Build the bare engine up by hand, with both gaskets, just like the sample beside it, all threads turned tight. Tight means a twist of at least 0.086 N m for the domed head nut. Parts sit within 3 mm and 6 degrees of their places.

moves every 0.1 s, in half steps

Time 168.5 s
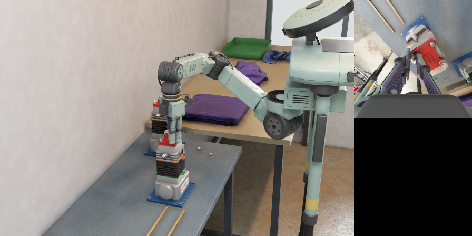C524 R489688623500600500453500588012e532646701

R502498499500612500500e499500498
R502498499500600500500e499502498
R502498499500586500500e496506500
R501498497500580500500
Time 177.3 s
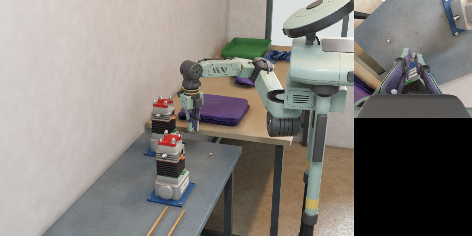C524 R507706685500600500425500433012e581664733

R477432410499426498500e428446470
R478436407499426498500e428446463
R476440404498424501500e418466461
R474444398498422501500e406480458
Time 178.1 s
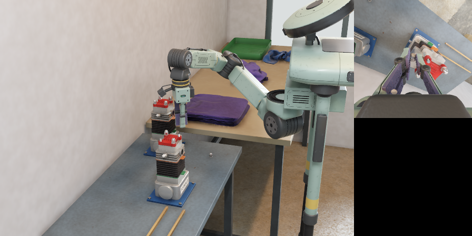C524 R497683645500600501524501403012e545651715

R486498443498460501500e450506465
R492506466498476501500e473508483
R496508485498488501500
hold
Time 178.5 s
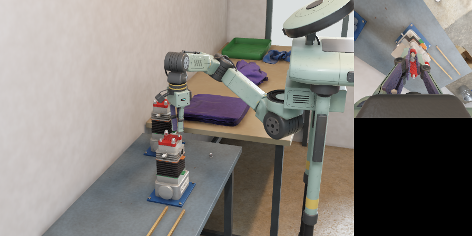C524 R495684636500600500543500410012e538652710

R500502500
R500500500500500500500
hold
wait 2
R498502501
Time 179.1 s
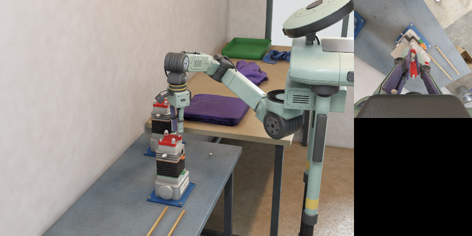C524 R495684636500600500544500410012e537653710

R498506501
R500512500
R500514500
R500512500500508500500
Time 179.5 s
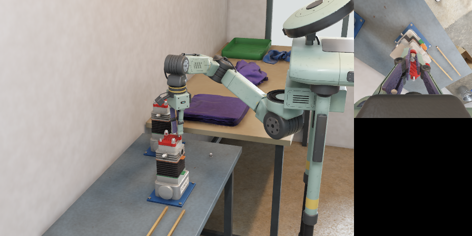C524 R494686636500600500543500410012e537654710

R500506500500544500500e513480501
R500502500500584500500e528458499
R498502501500604500500
R498502501500610500500e518472497
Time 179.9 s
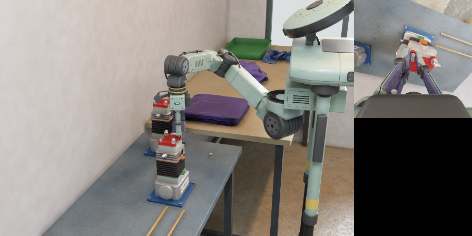C524 R494687636500600500484500401012e541648710

R498502501500612500500e504494498
R498502501500610500500e502496499
R498502501500610500500e498502501
R500502500502610499500e502496499
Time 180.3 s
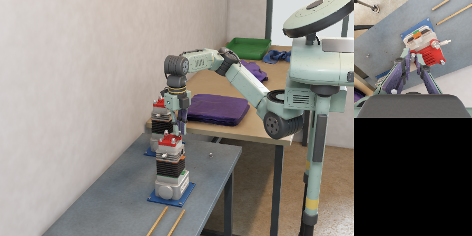C524 R494687636500600500418500442012e542646710

R500502500502610499500e502496499
R500500500500612500500e496506502
R501500502500612500500e498502501
R500500500500612500500e500500500
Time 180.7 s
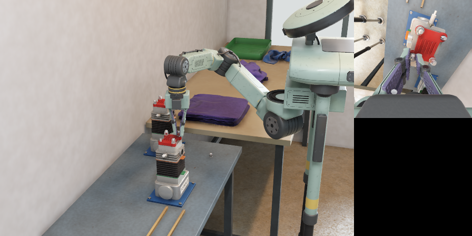C524 R494687636500600500402500519012e542646710

R500500500500610500500e496506500
R500500500500608500500e499500498
R500500500500612500500e502496499
R502500499500610500500e500500500
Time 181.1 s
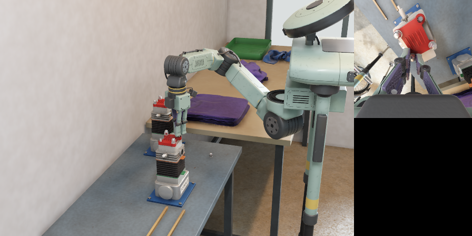C524 R494687636500600500446500584012e542646710

R500500500500610500500e500500500
R502500499500610500500e499500498
R500500500500610500500e497502499
R499500498500610500500e502494499
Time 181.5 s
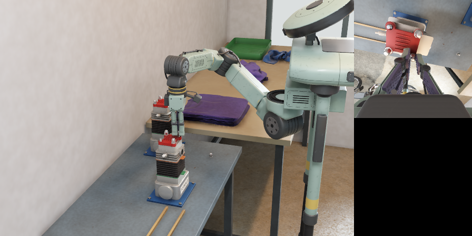C524 R494687636500600500522500598012e542646710

R499500498500610500500e502496499
R499500498500612500500e498504501
R499500498500612500500e500500500
R499500498500610500500e500500500
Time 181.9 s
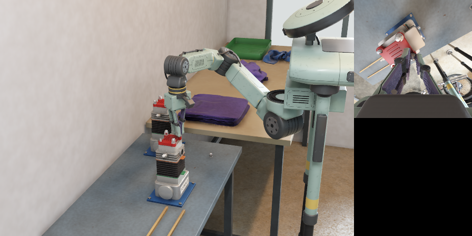C524 R494687636500600500585500552012e543646710

R499500498500610500500
R499500498500604500500e512482497
R497500499501566502500
hold
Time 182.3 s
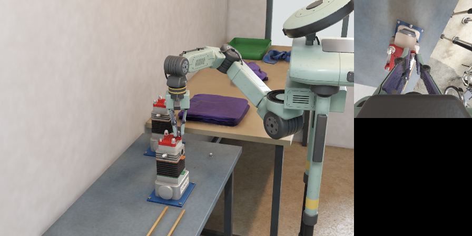C524 R495687636500600500600500495011e544643709

hold
hold
R500500500500500500500
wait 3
R497500499500454500510
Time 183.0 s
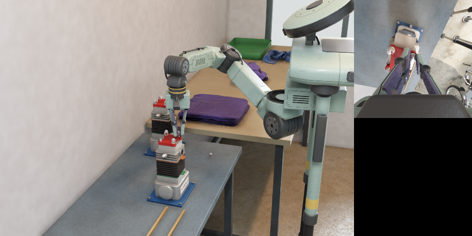C524 R495687636500600500600500495011e545643709

R497500499498408501508
R497500499498388501500e466556506
R500500500500386500500
R502500499502388499500e484522498
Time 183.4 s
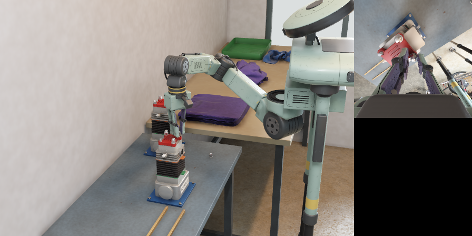C524 R494687636500600500578500562020e538653711

R500500500500388500500e493510499
R500500500500386500500e500500500
R500500500500388500500e499498498
R500500500500388500500e497502499
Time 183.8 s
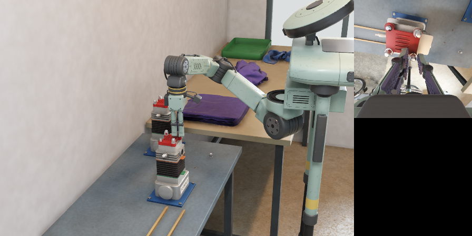C524 R494687636500600500508500600020e537654710

R500500500500388500500e500498500
R500500500500386500500e500500500
R500500500500388500500e500502500
R500500500500388500500e500500500
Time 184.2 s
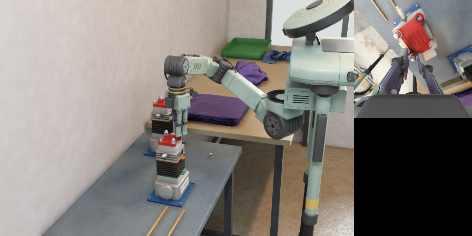C524 R494687636500600500432500574020e537655710

R500500500500388500500e497504499
R500500500500386500500e500500500
R500500500500390500500e504492500
R500500500500388500500e502496499
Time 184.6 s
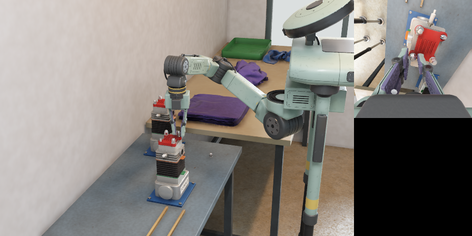C524 R494687636500600500400500501020e537654710

R500500500500388500500e503498501
R500500500500386500500e498504501
R500500500500388500500e498502501
R500500500500384500500e500500500
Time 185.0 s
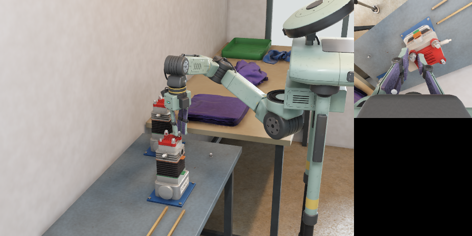C524 R494687636500600500430500428020e537655710

R500500500500386500500e498504501
R500500500500388500500e500500500
R500502500500386500500e501502502
R500500500500388500500e500500500
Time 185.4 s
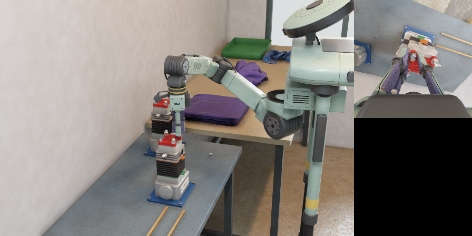C524 R494687636500600500506500400020e537655710

R500500500500396500488e491514499
R500500500500434500500
R500502500500486500500
R500500500500544500500e513478499
